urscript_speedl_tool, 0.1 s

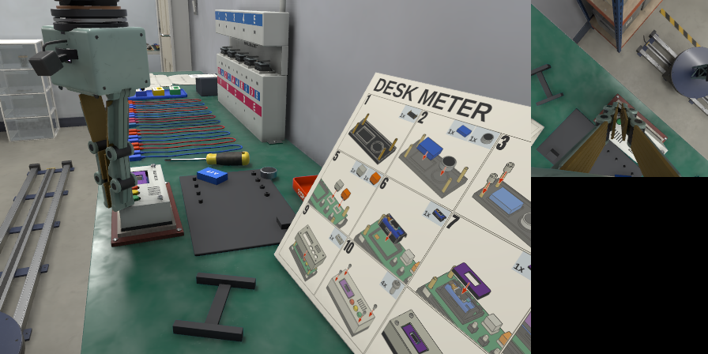R -224 266 547, 0 100 0, -79 0 61, 7. Base. Camera 346, 1 40 92, 100 -1 0

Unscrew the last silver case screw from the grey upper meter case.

speedl(in_tool([-0.002, -0.023, 0.001, -0.01, 0.00, -1.50]), a=5)
rq_move(247)
set_base([0.000, 0.000, 0.00])
